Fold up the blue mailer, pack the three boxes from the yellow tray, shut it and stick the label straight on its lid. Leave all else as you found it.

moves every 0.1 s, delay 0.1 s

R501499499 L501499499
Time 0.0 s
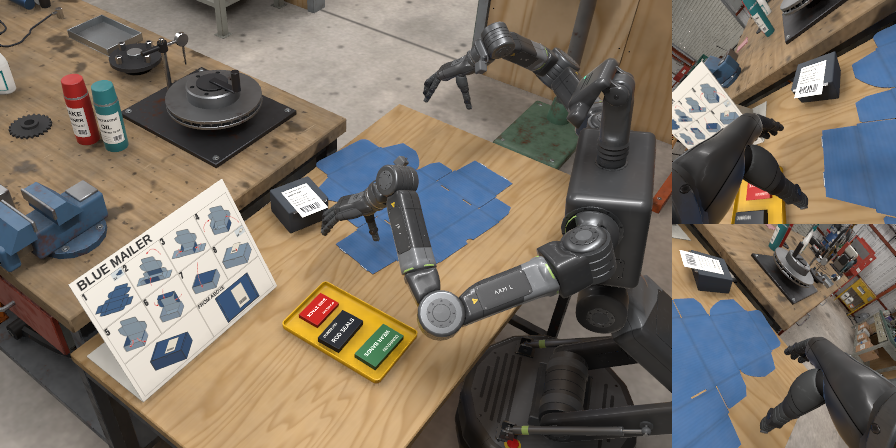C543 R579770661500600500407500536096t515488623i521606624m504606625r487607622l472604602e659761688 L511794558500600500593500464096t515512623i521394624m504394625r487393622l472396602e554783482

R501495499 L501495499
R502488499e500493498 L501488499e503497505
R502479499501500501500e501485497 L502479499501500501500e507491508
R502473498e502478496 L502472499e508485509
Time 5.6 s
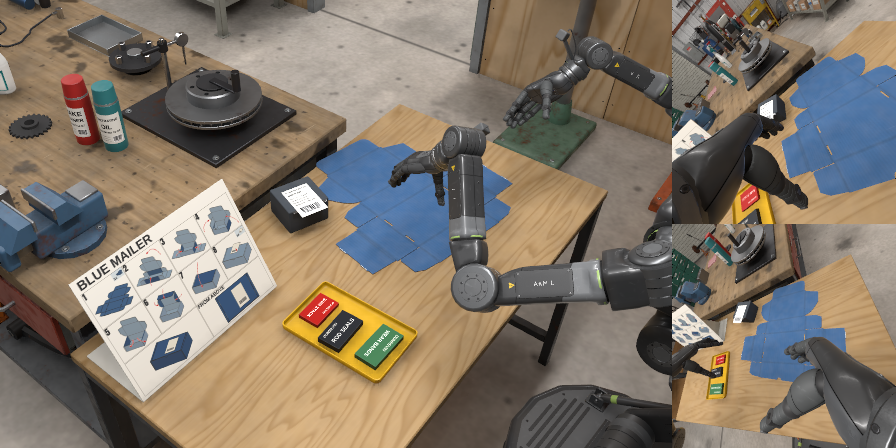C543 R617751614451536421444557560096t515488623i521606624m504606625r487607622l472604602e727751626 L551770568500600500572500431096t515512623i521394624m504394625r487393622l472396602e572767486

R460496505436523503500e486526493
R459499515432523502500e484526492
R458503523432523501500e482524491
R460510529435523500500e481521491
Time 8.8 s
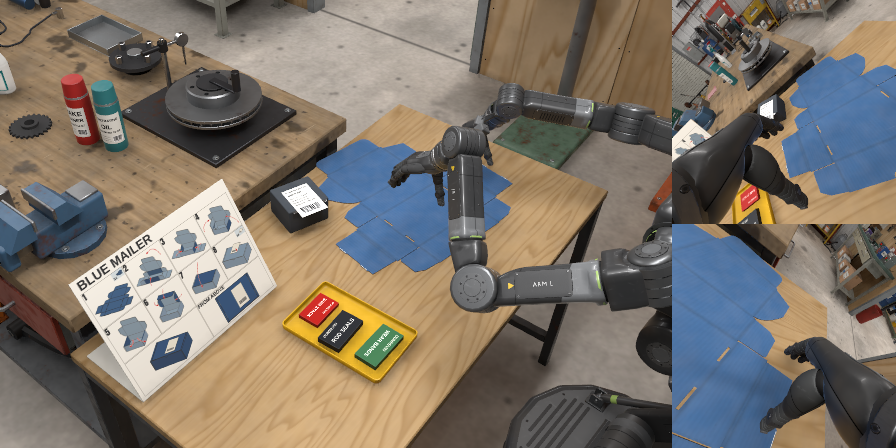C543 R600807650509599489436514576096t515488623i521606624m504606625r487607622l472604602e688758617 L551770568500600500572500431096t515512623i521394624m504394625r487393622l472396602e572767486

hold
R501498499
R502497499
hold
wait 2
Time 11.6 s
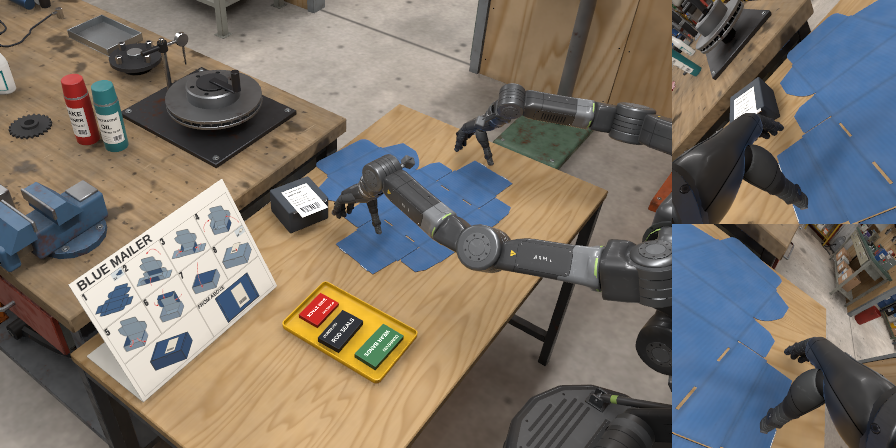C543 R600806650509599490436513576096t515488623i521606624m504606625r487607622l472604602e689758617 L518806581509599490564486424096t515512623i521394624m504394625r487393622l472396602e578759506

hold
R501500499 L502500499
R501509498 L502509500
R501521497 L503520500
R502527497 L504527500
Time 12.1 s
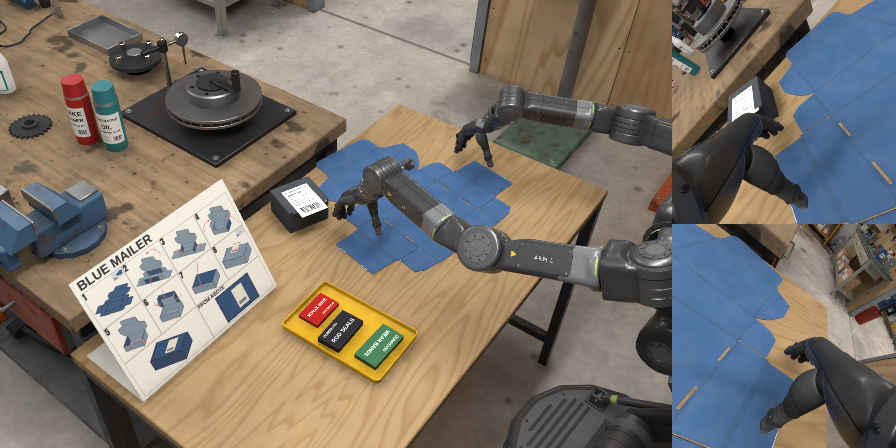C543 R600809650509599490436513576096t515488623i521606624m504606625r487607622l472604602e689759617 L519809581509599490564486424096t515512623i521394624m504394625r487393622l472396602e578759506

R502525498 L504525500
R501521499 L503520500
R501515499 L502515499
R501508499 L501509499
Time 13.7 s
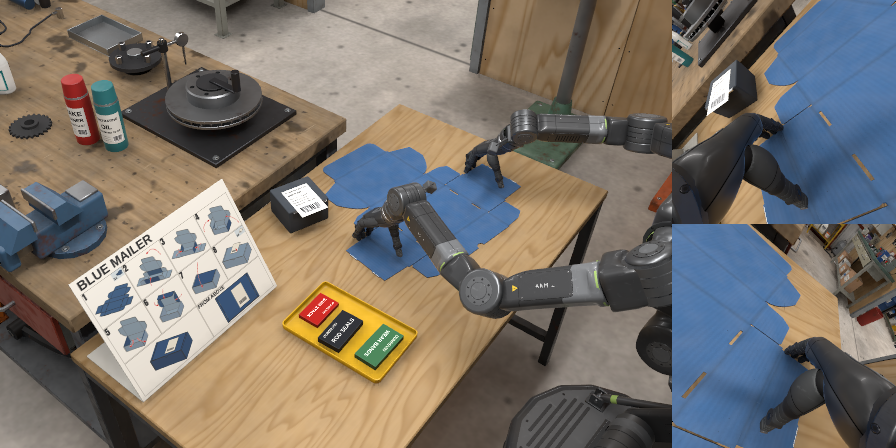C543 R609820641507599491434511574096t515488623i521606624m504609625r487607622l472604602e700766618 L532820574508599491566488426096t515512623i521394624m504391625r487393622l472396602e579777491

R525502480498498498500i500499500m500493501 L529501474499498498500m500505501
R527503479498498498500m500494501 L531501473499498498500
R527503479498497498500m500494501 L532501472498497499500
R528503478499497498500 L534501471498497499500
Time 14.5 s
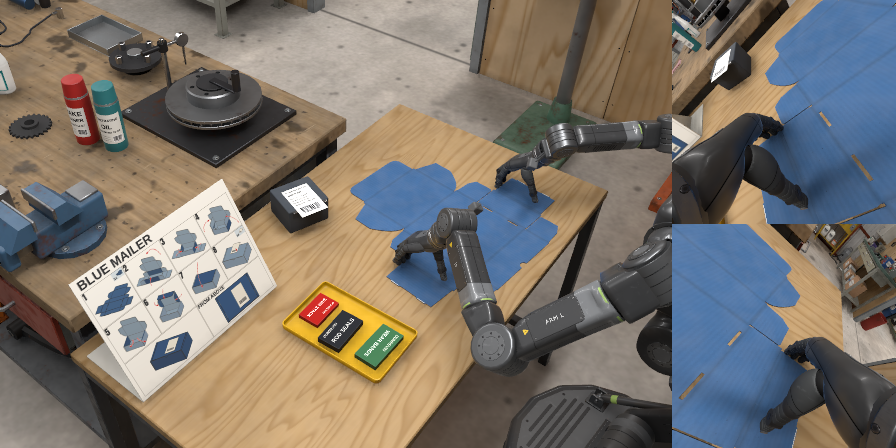C543 R629820624508599492429511570096t515488623i521605624m504606625r487607622l472604602e720769621 L558820552509599492571488431096t515512623i521395624m504393625r487393622l472396602e582788464

R529503477498497498500 L535502469498497498500
R529503477 L535502470498497498500e507502472
R528503477498498498500 L534502472499497499500m499504501e507500474
R527503478498497498500m499495501 L532503473
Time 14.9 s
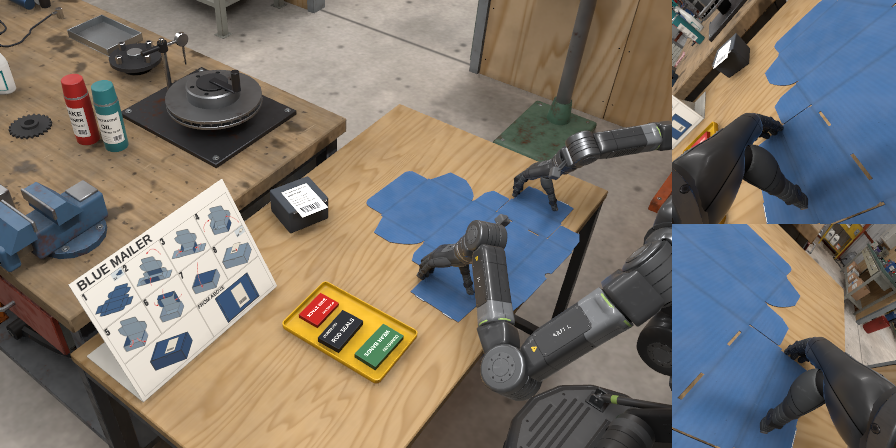C543 R640820615508599492427511567096t515488623i521605624m504606625r487607622l472604602e731768621 L571820540509599492574488433096t515512623i521395624m504393625r487393622l472396602e585790452

R525503479 L531502474498498498500
R523503481499498498500 L528502475498498498500
R522503483499498498500 L526502477498498498500
R520503484498498498500m500496501 L523502480498498498500
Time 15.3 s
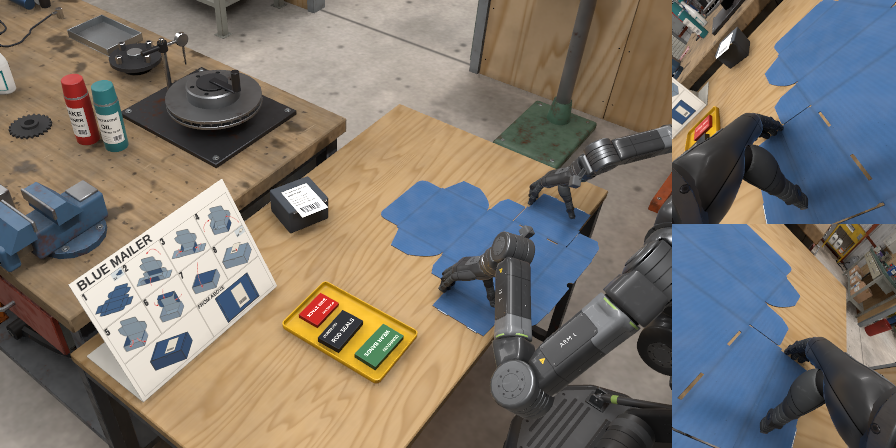C543 R649820608508599493424511564096t515488623i521605624m503606625r487607622l472604602e739767620 L583820530509599493576488435096t515512623i521395624m504394625r487393622l472396602e589790442

R517503486 L521502483499498498500
R514503488498499498500m501496501 L517503485
R512503490 L513503488m501504501
L508502493498499498500
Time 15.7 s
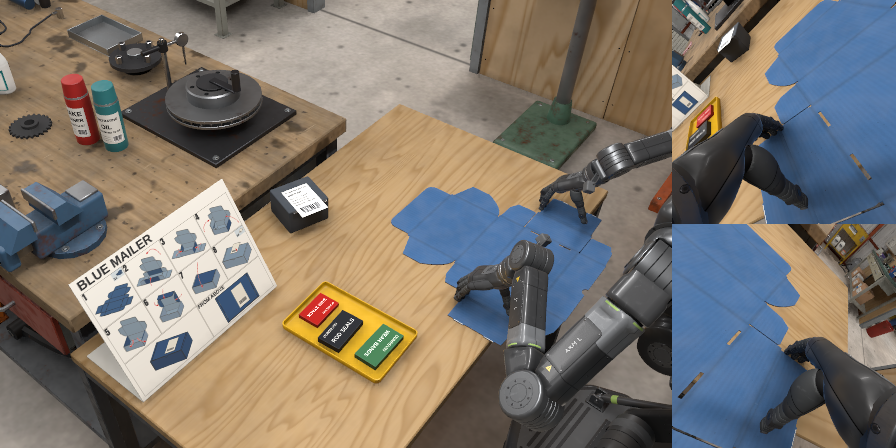C543 R655820603508599493423511563096t515488623i521606624m503606625r487607622l472604602e744766619 L591820523509599493577488437096t515512623i521395624m503393625r487393622l472396602e591790436

R504501497499499498500 L504501496
R501492501 L501492499
R500482504 L499483500499501499500
R499478509499497501500m500501500 L501479503499503499500m500500501
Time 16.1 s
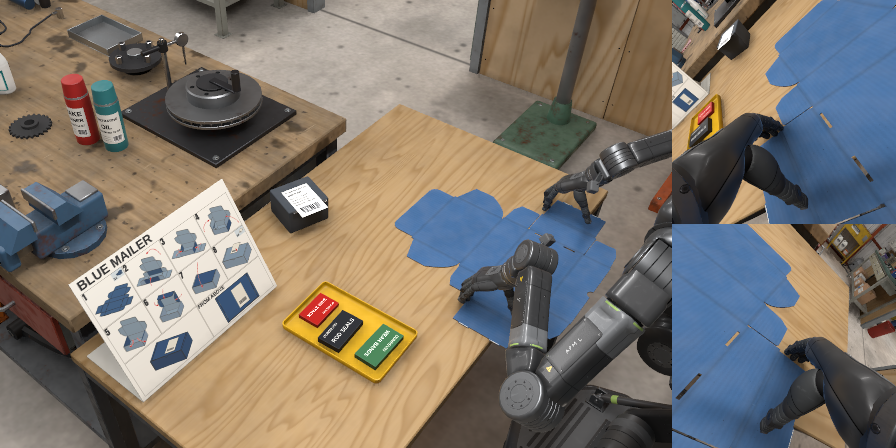C543 R656818602510599492423512562096t515488623i521605624m504603626r487607622l472604602e745765619 L592818522511599492577487438096t515512623i521395624m504397626r487393622l472396602e592790436

R500482514500494503500m500503499 L505482505499506499500m500497499
R500489524501491506500m500503499 L513486510498511499500
R499493532502487508500 L520490515498516500500m500498499
R500495542502482511500m500501500 L526492520498521500500
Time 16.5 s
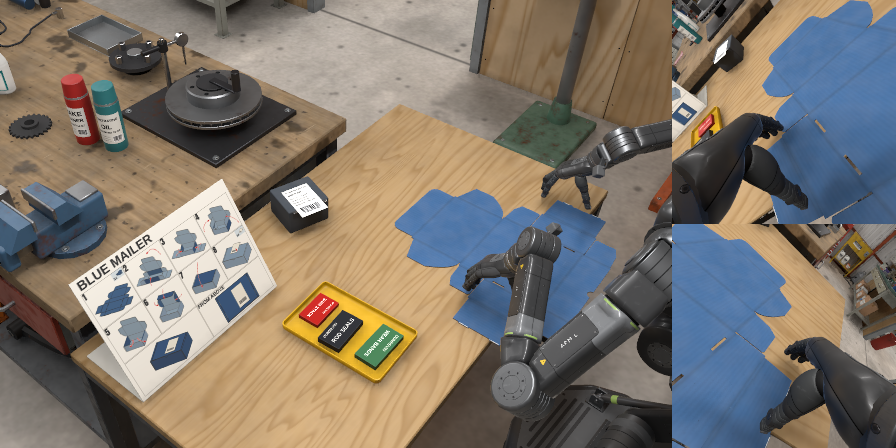C543 R656812610505600494416507554096t515488623i521605624m504605625r487607622l472604602e750759619 L595811525510599489569485429096t515512623i521395624m504394625r487393622l472396602e589789441

R500494548502479513500 L530492522497523499500
R500494548502480513500e519478496 L529493521497522499500
R499494542502483512500e509484499 L525494519498519499500
R499495539502484511500 L523494517498518499500
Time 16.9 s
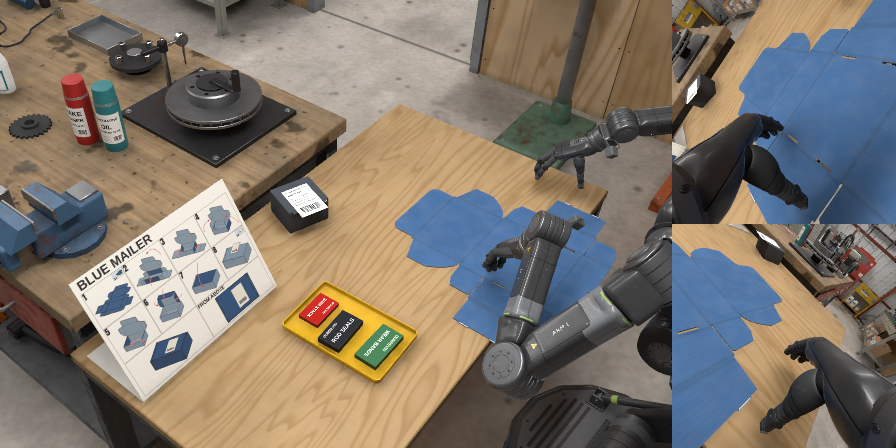C543 R655810628490599496404491528096t515488623i521605624m504606625r487607622l472604602e760751617 L607808534506598482544482412096t515512623i521395624m504394625r487393622l472396602e587792454

R499496537503485510500 L522494516499517499500e495498527
R499495537503485510500 L521494515499517499500e492492525
R499495537503484510500e490519501 L522494516498518498500e491490527
R498495542503481512500e480529502 L526493518498520498500e495492533
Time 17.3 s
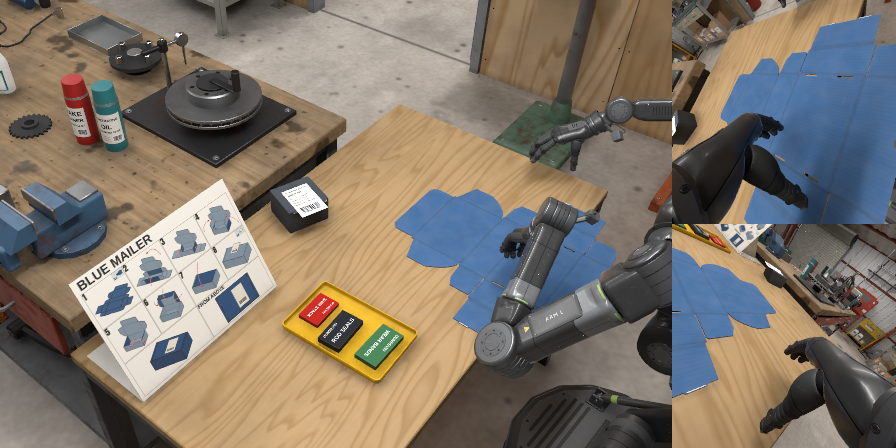C543 R655808645476597495403477506096t515488623i521605624m504606625r487607622l472604602e760750618 L616806540502598479520479404096t515512623i521395624m504394625r487393622l472396602e585791466

R499496542502481512500 L530493521498523499500e495488538
R499496527501488509500 L532492522498525499500e496485541
R499497509 L529492520498523499500e500488538
R499499499501499500500 L518495510499513499500
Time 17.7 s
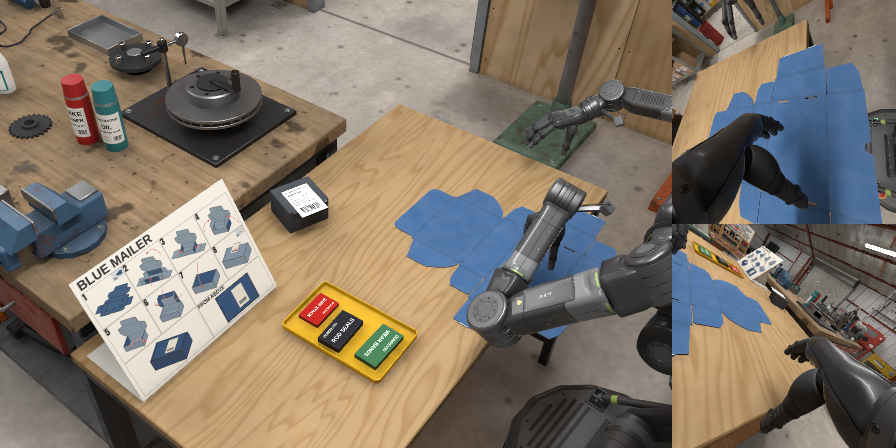C543 R654807658464593491408463486096t515488623i521605624m504606625r487607622l472604602e751760619 L629803549496597475487475404096t515512623i521395624m504394625r487393622l472396602e583786482

R500498498
L500499499500500499500
L499499499
hold
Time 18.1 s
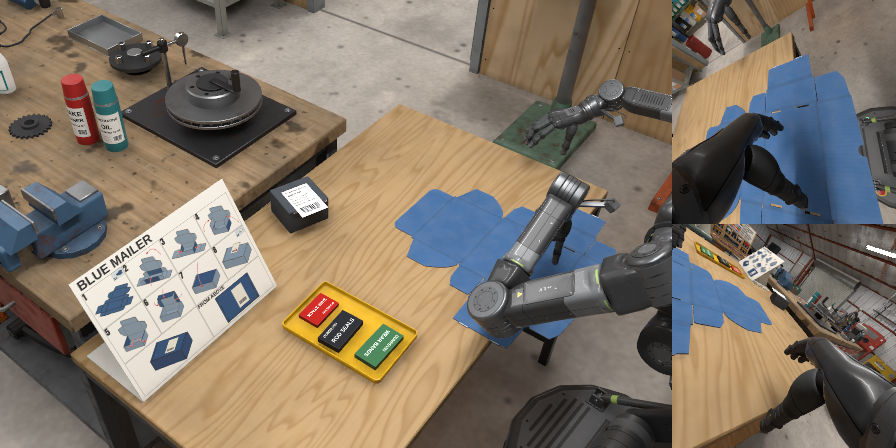C543 R654807658464593491408463485096t515488623i521605624m504606625r487607622l472604602e750760619 L632802551495597475480474406096t515512623i521395624m504394625r487393622l472396602e583785488

hold
hold
hold
R499498498 L499500498
hold
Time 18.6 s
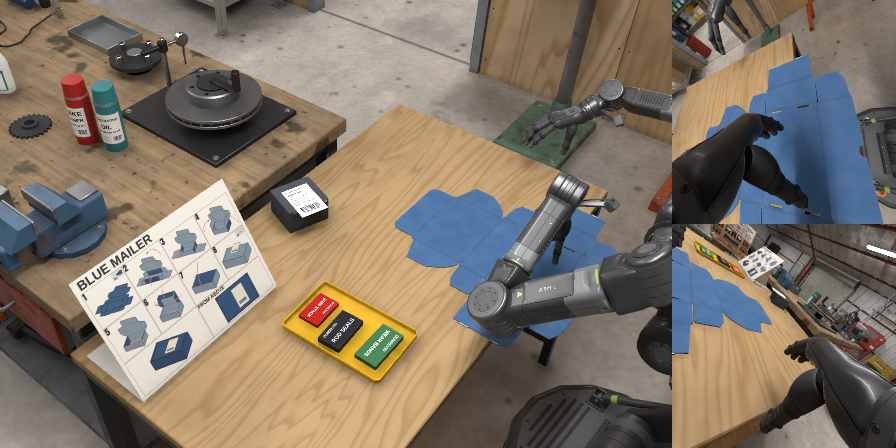C543 R654807658464593491408463486096t515488623i521605624m504606625r487607622l472604602e750760619 L632802551495597475480474406096t515512623i521395624m504394625r487393622l472396602e583785488

R500499498 L499500499
R500499498
hold
hold
B496498504
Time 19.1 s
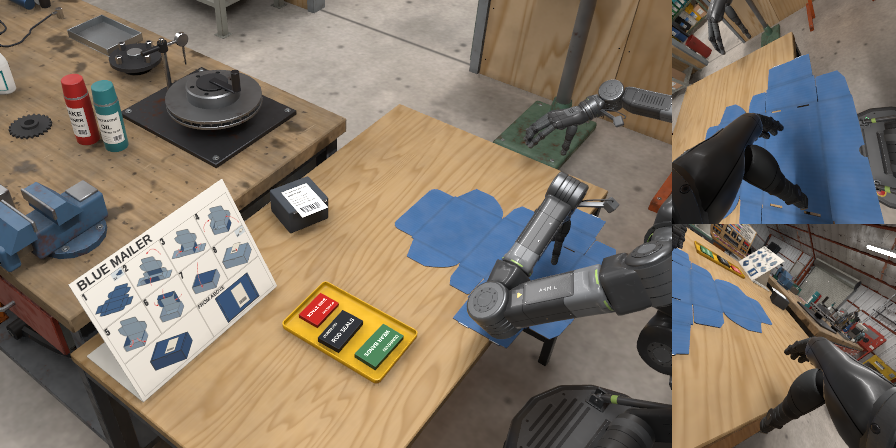C543 R654807658464593491408464486096t515488623i521605624m504606625r487607622l472604602e750760619 L632803551495597475480474406096t515512623i521395624m504394625r487393622l472396602e583785487

B486494515
B473488530
L504497497 B461482543
B452477553
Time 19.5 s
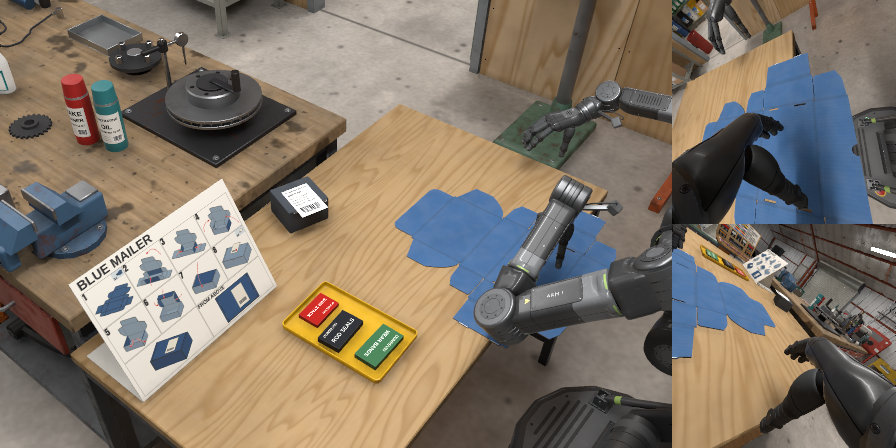C543 R652807655465593490409464482096t515488623i521605624m504606625r487607622l472604602e751760619 L634803547496597474484474405096t515512623i521395624m504394625r487393622l472396602e590785481

B447474558
B447474558
B451476554
B458479547
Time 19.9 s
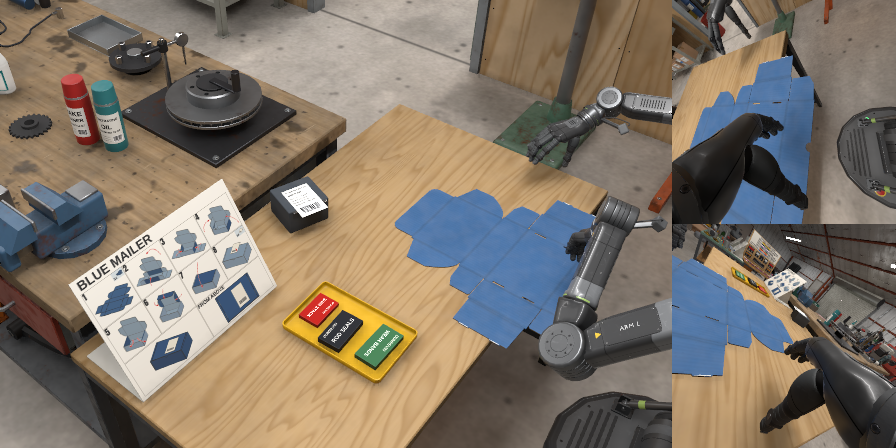C543 R652806639467593484413463467096t515488623i521605624m504606625r487607622l472604602e754760622 L652802530500597474500474403096t515512623i521395624m504394625r487393622l472396602e618785458

B469485536
B482492521
hold
hold
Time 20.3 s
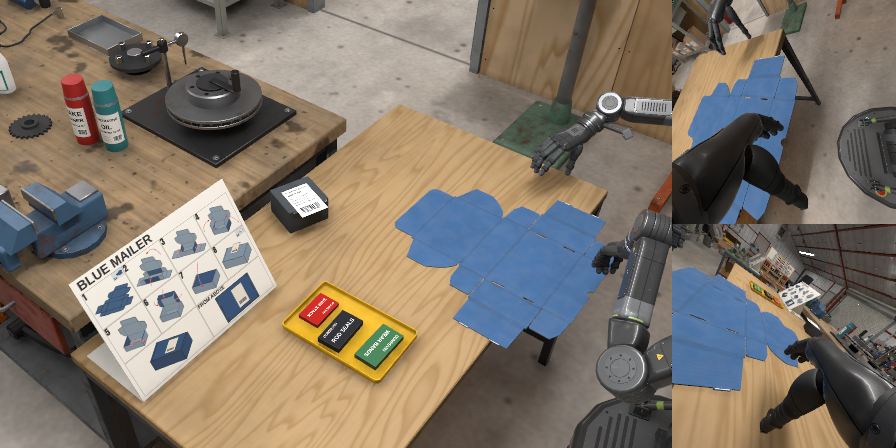C543 R652806630469593481417463457096t515488623i521605624m504606625r487607622l472604602e755760623 L665802521502597475511474404096t515512623i521395624m504394625r487393622l472396602e638785445

hold
hold
hold
hold
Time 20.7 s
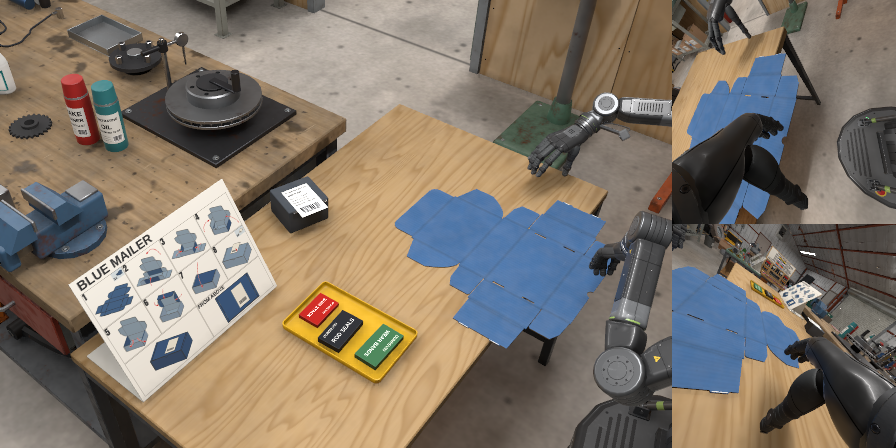C543 R651807630469593481417464457096t515488623i521605624m504606625r487607622l472604602e755760623 L663803521503597474511474404096t515512623i521395624m504394625r487393622l472396602e638785445

hold
hold
Li500502501
Lt511493502i500497499m500498500
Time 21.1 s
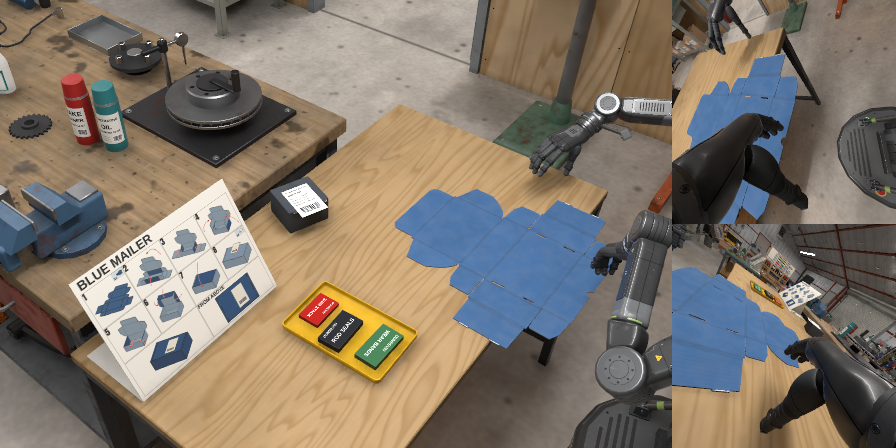C543 R651807630469593481417464457096t515488623i521605624m504606625r487607622l472604602e755760623 L664802521503597474511474404096t515512623i521395624m504394625r487393622l472396602e638785446

Lt542467499i502485493m500490498r499495498l499499499
Lt558437483i504471482m500478495r498486495l496494496
Lt543417463i505468476m500466486r497473485l492487490
Lt499417453m500469483r496471481l491485487
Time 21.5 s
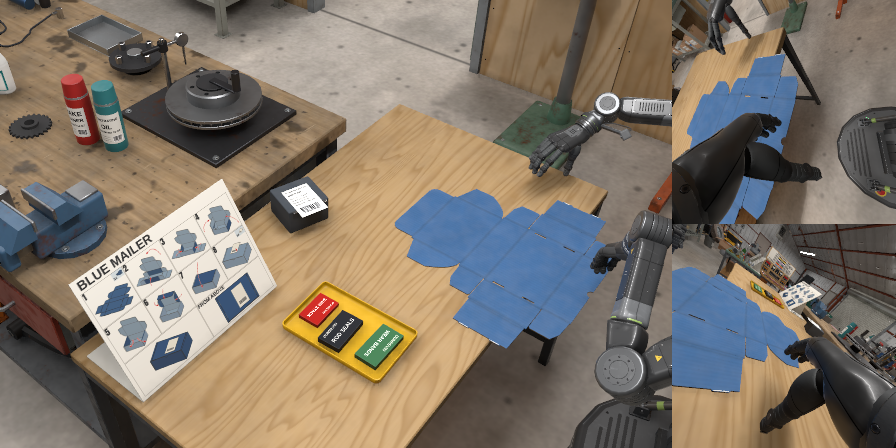C543 R651807630469593481417464457096t515488623i521605624m504606625r487607622l472604602e755760623 L664802521503597474511474404085t559481621i523379616m504382623r487387619l471395602e638785446

Lt479445467m500479484l493488488
Lt483476484i501497496m500489490r498490491
Lt491492494r499496495l497496495
Ri500498501 Lt496497499l498497496
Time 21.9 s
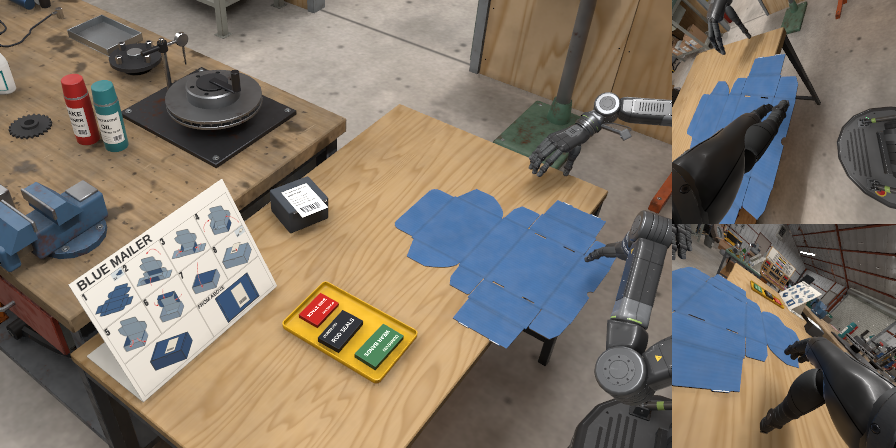C543 R651807630469593481417464457096t515488623i521605624m504606625r487607622l472604602e755760623 L664802521503597474511474404030t560399575i526358598m504348604r483357600l462381591e638785446

Rt511507502i500503499m500502500
Rt542533499i502515493m500510498r499506498l499501499 Lt498500501l499497496
Rt558563483i504529482m500524494r498514495l496506496 Lt500500501
Rt543583463i505532476m500538483r497527485l492513490
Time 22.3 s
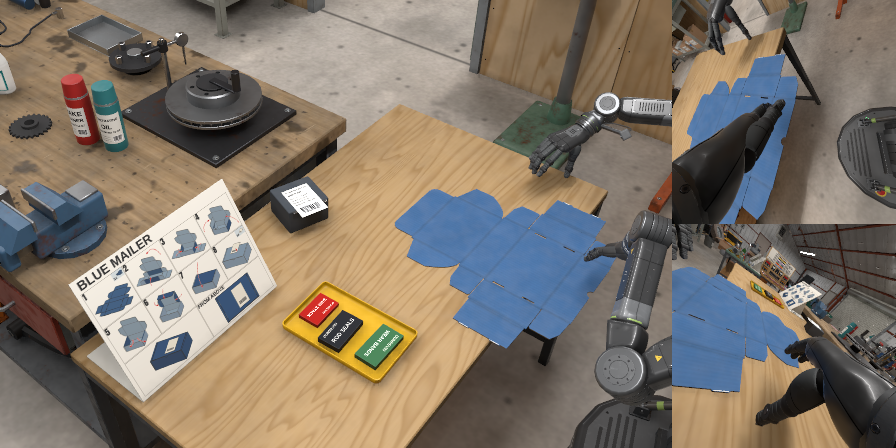C543 R651807630469593481417464457096t533498625i522611622m504610625r487608621l472604602e755760623 L664802521503597474511474404030t557396574i527357597m504346602r482355597l461381590e638785446

Rt499583453m500533481r496529481l491515487
Rt479555466m500519485l493512489 Lt499500500
Rt483524484i501503496m500507492r498509492
Rt492507495r499503496l497504495
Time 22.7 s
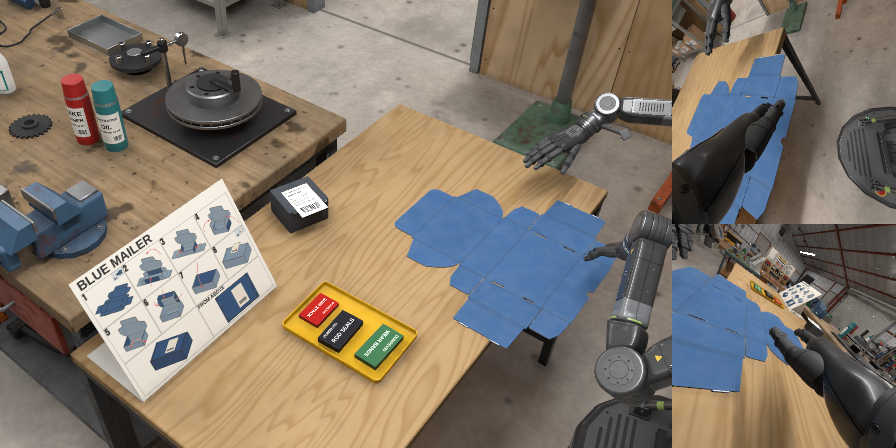C543 R651807630469593481417464457035t565596579i526642599m504651605r483641602l463617592e755760623 L664802521503597474511474404030t556396574i527357597m504346602r482355597l461381590e638785446

R500499500t496503498 L501500499
R496508504t497502500r500500499l499503497 L500514500500501500500
R491520509500501500500r500499500 L499532501500502500500
R487527512t499500501r500503496 L498539500
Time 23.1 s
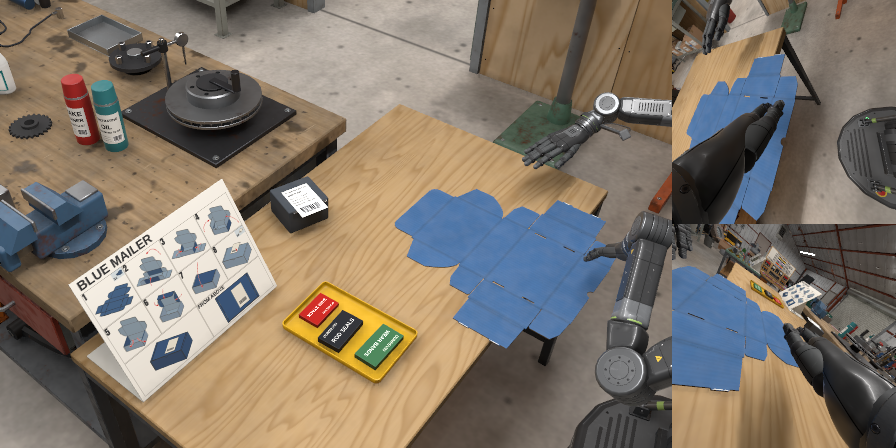C543 R651808631469593481417463457029t557604573i527643597m504653602r482641602l461620589e754761623 L664804522503597474510474404029t555396574i527357597m504346602r482355597l461380589e639786445

R486528513l500502497 L499535499
R488525511501501500500r500505494 L500527499
R490522508l500500499 L500520499
R493521506 L501517499
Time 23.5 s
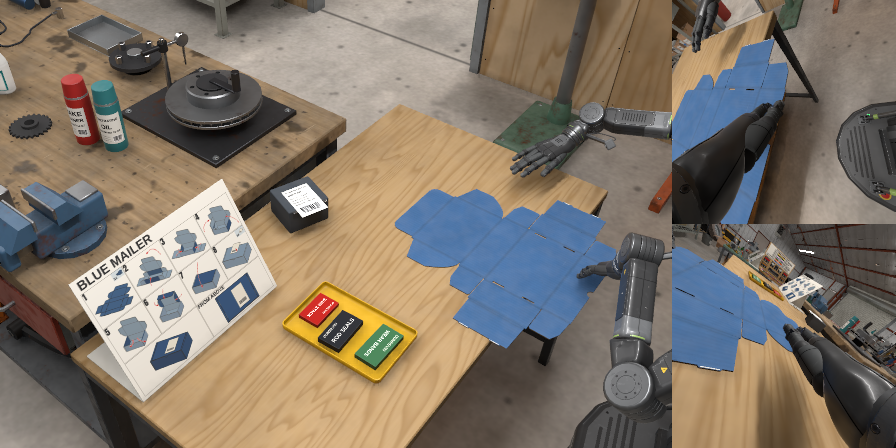C543 R645820636469593481417464458029t556604574i527643597m504653602r483641602l460623585e743768620 L663819522503596474509474404029t555396574i527357597m504346602r482355597l461380589e643790439

R495522503 L501515499
R496524500 L500510499
R496525497 L500504499
R490517492 Lm501501500
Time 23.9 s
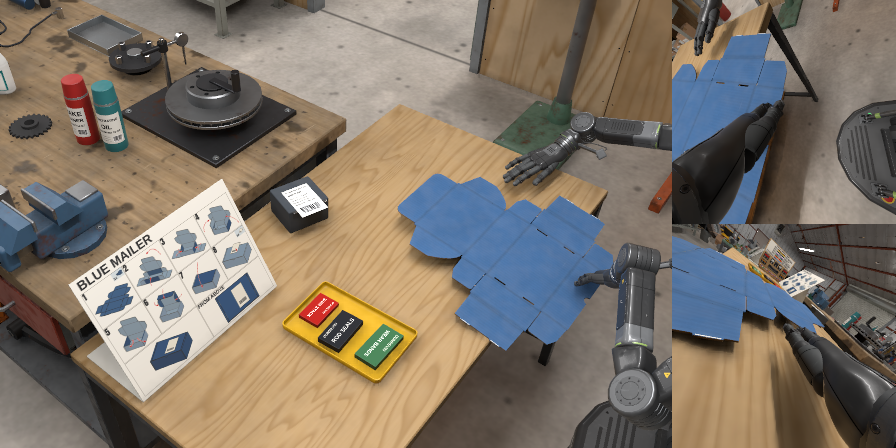C543 R643830638469593481417464459029t556604574i527643597m504653602r483642602l460623585e735772617 L663825522503597474509474404030t555396574i527357597m504346602r482355597l461380589e645792437

R482506487
R476499483e483499495
R476498483e483498495 Lm501501501
R476498483e483499494 Lm501500500
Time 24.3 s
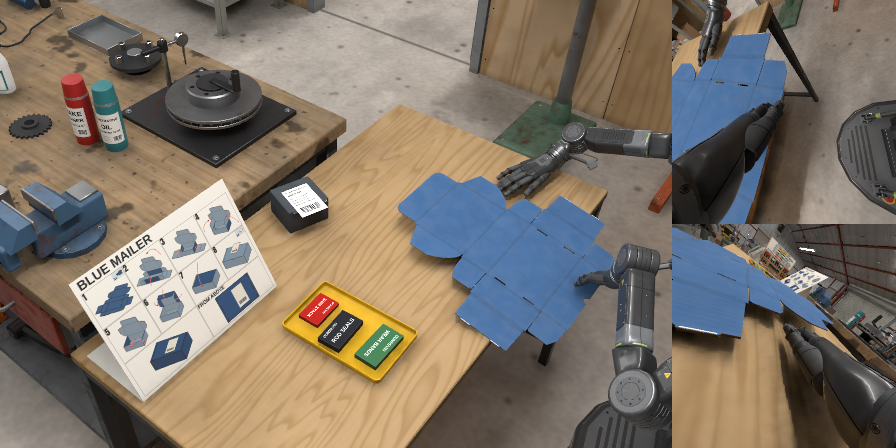C543 R636835634469593481417464458029t556604574i527643597m504653602r483642602l460623585e729775613 L663826522503597475509474404030t555396574i527357597m504346601r482355597l461380589e645792437

R476499483 Ll500497497
R484498488
R494498494
L501492499m500500501l499498497
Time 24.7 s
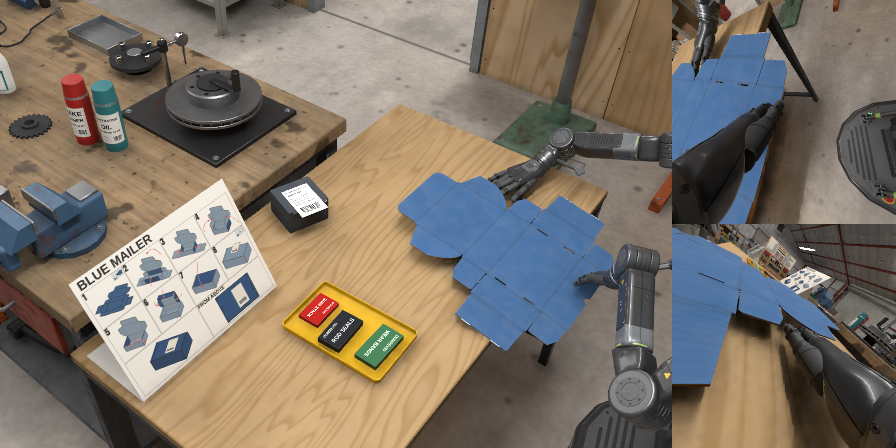C543 R627835628469593481416464458029t556604574i527643597m504653602r483642602l460623585e722774611 L663826522503597474509474404030t555396574i527357597m505346600r482355597l461378587e645792437

L501483499l499498497
L500479500501500500500m499501502
L498481502502499501500l500499498
L496487505504497501500
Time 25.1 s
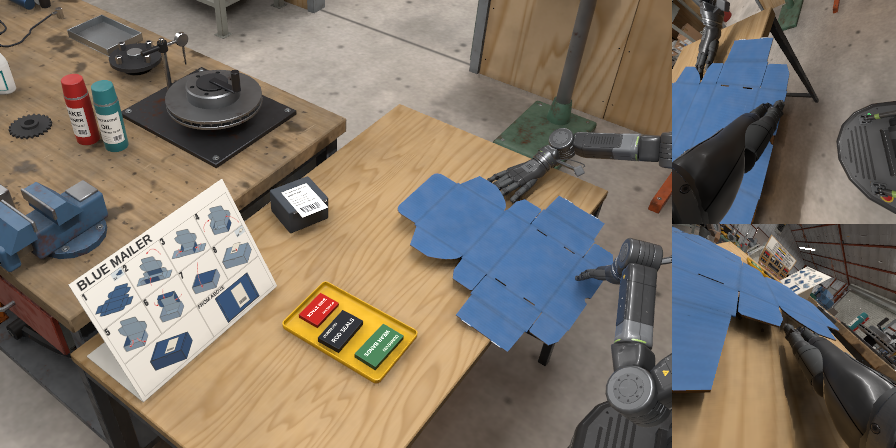C543 R627835628469593481416464458029t556604574i527643597m504653602r483642602l460623585e722774611 L663821522502597475509475404030t555396574i527357597m505346601r482355597l460378586e644791439

Rm501500500 L494493509505496502500l500498497
L492502515508494503500
Rm501500501 L489508520512492504500
Rm500499502 L486512523514490504500
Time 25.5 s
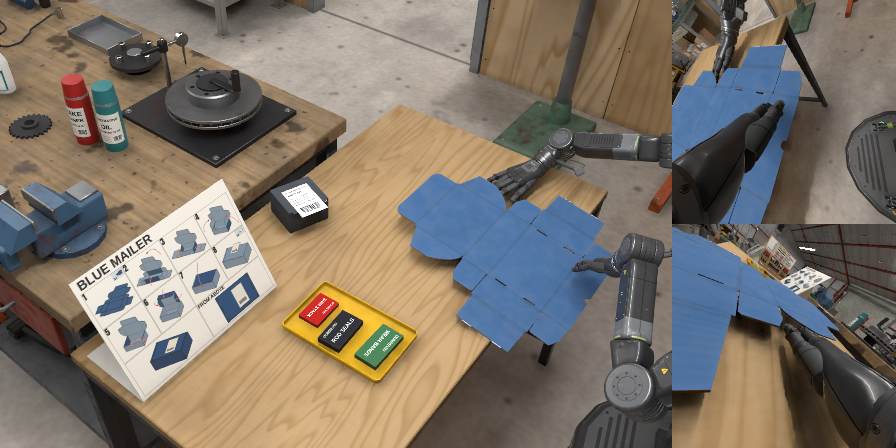C543 R626835628469593481416464459029t556604574i527643597m505653602r483642602l460623585e722774611 L661818527501598482515482403029t555396574i527357597m504346602r482355597l461378587e644791440

Rm500500501 L485513524514489505500
Rm500501499 L485513525514489505500
L486513525515490505500
L486514526515490505500
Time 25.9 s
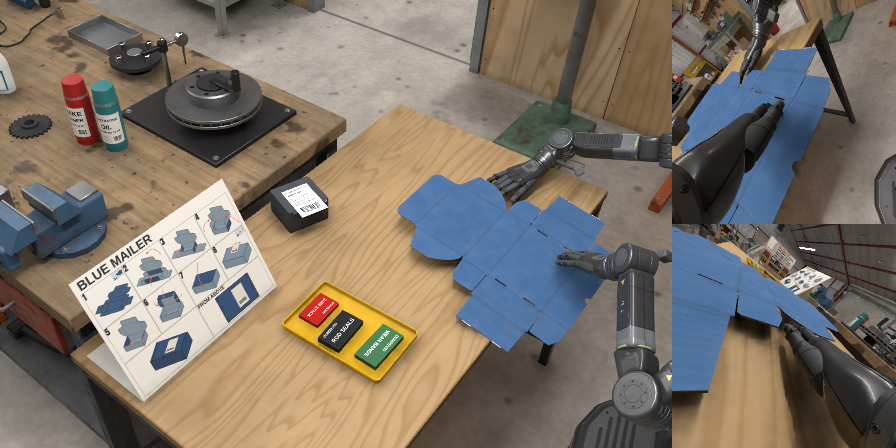C543 R626835628469593481416464459029t556604574i527643597m505653603r483642602l460623585e722774611 L654823538497600501530502405029t555396574i527357597m504346602r482355597l461378587e649797439

L486514525515489506500
L486513524514489505500
L488512520512491505500
L492513515509494504500
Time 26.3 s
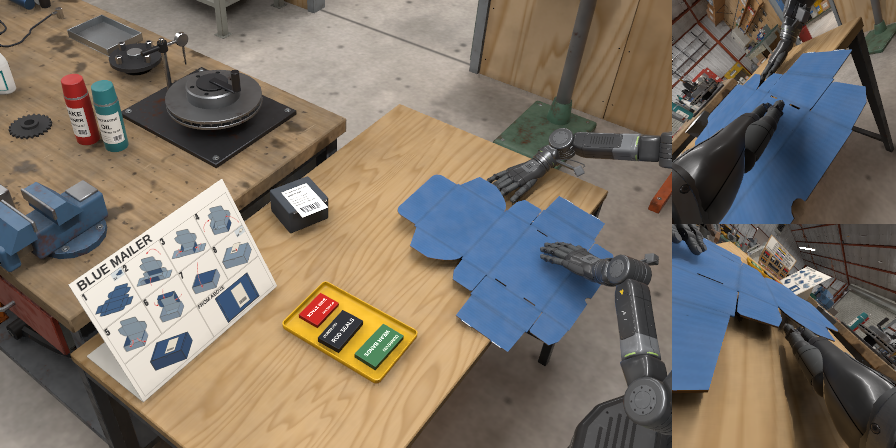C543 R627835628469593481416464459029t556604574i527643597m505654602r483642602l460623585e722774611 L648829550489597520543523413029t555396574i527357597m504346602r482355597l461378587e658803441

Ri499500500 L496515508506496502500l499498497
L498516503
L499516500m500499499e504502499
L500512499r500501501
